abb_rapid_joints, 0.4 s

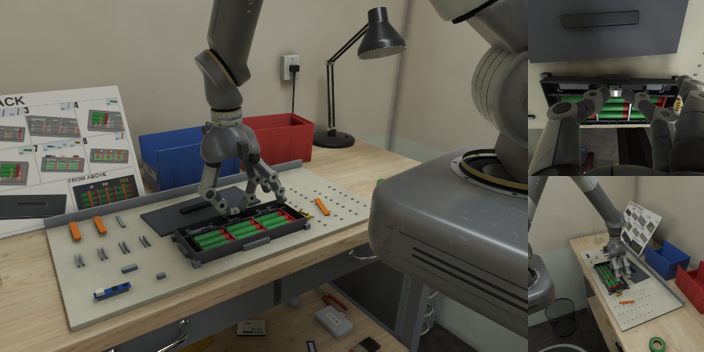R joints -37 37 -28 117 15 39 80, 520 96 65, -1 -5 -100, -13 -99 5, 17, tips 0 -21 176, 30 101 173, 0 19 178, -30 100 173. Torso joints 835. Base. Camera -79 515 436, 71 -59 -39, -64 -77 1
MoveAbsJ [-37.3,36.7,-28.2,116.8,15.1,39.0,79.6], vmax, fine, tool0;
g_MoveTo 16.9;
Set_thumb [0.0,-21.4,175.6];
Set_index [30.3,101.4,172.9];
Set_middle [0.0,18.8,177.8];
Set_ring [-30.3,99.8,173.4];
Set_torso [834.7];
Set_base [0.0,0.0,0.0];

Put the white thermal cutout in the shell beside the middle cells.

MoveAbsJ [-37.0,37.8,-27.6,116.6,16.0,38.0,79.7], vmax, fine, tool0;
g_MoveTo 2.0;
Set_thumb [0.0,-17.0,174.1];
Set_index [30.3,101.0,173.1];
Set_middle [0.0,11.3,175.2];
Set_ring [-30.3,100.1,173.2];
Set_base [0.3,0.0,0.0];
